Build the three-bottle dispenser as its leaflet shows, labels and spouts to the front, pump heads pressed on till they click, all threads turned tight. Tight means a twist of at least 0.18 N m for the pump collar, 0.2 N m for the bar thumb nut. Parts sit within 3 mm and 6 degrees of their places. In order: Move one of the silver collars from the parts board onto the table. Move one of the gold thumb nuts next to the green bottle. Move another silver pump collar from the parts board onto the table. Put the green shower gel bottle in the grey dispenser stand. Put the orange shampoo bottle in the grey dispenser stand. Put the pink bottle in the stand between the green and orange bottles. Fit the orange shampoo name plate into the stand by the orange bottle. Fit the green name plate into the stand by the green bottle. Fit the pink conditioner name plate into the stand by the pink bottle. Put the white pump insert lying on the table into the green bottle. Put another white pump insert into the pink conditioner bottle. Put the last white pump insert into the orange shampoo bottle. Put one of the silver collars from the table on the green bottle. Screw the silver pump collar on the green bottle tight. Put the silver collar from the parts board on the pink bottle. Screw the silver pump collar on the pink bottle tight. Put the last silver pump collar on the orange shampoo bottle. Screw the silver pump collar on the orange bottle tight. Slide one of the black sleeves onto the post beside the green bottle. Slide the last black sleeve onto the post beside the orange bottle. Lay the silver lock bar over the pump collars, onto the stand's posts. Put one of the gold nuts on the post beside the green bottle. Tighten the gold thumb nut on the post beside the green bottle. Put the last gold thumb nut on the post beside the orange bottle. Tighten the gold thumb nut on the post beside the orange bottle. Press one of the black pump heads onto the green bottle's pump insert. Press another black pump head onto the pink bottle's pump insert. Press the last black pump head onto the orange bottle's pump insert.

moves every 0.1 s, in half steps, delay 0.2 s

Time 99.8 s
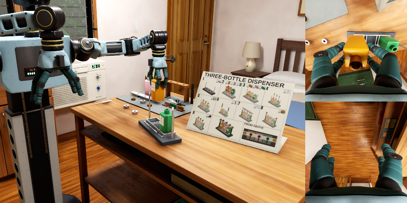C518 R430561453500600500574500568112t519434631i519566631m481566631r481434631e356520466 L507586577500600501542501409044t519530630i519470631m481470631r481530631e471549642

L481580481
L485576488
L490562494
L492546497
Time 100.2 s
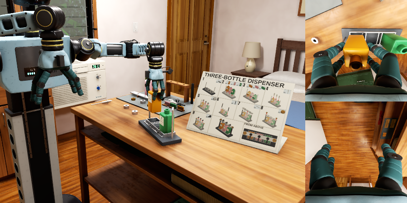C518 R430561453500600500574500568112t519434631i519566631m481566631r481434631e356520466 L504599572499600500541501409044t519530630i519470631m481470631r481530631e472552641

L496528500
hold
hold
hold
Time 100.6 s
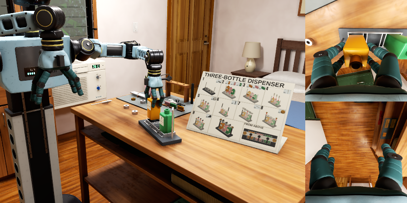C518 R430561453500600500574500568112t519434631i519566631m481566631r481434631e356520466 L503606571499600500541500409044t519530630i519470631m481470631r481530631e472553641

hold
L496498500499500498500
L493500504498500492500
L489500506494500485500
L486502507493500481500
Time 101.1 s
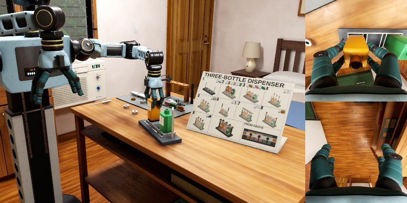C518 R430561453500600500574500568112t519434631i519566631m481566631r481434631e356520466 L503607571500600500541500409044t519530630i519470631m481470631r481530631e471553641

L485504506494500485500
L488508504495500491500
L490508503
L488506504
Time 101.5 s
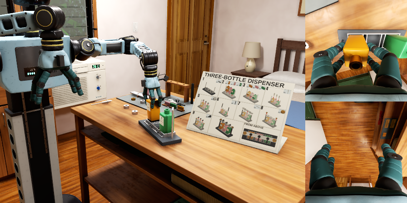C518 R430561453500600500574500568112t519434631i519566631m481566631r481434631e356520466 L502607572509600497541493409044t519530630i519470631m481470631r481530631e469546645

L490506503501500502500
L496508500503498505500
L498510496504498507500
L503514496503498510500
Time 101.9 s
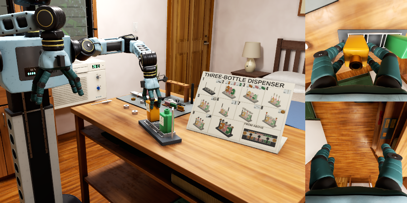C518 R430561453500600500574500568112t519434631i519566631m481566631r481434631e356520466 L502609573509600496541493409044t519530630i519470631m481470631r481530631e468544646

L503516496505500509500
L498498501499500498500t500483496i500527491m500528490r500472490
hold
hold
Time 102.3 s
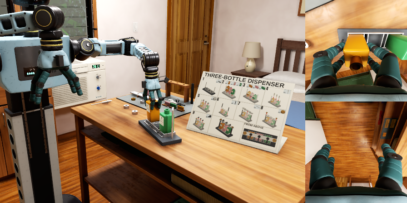C518 R430561452500600500574500568112t519434631i519566631m481566631r481434631e356520466 L502609572505600498541496409044t519530630i519470630m481470631r481530631e470548644

hold
hold
hold
L496494500i500528491m500529490r500471489
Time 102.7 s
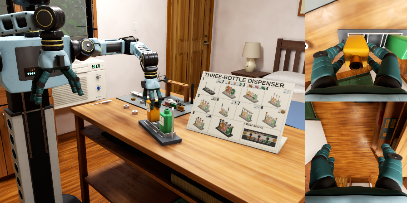C518 R430561453500600500574500568112t519434631i519566631m481566631r481434631e356520466 L502609572507600497541494409044t519530630i519470630m481470631r481530631e469546645

L496490502500500500500
L496488500
hold
L497494499
hold
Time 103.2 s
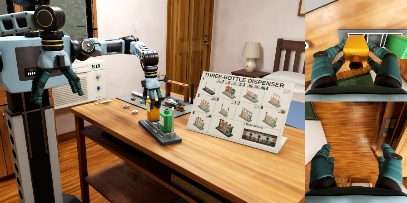C518 R430561453500600500574500568112t519434631i519566631m481566631r481434631e356520466 L502608572507600497541494409044t519530630i519470630m481470631r481530631e469546645

L498498501
hold
L498498501
L504494498504498507500
L510492497506498515500
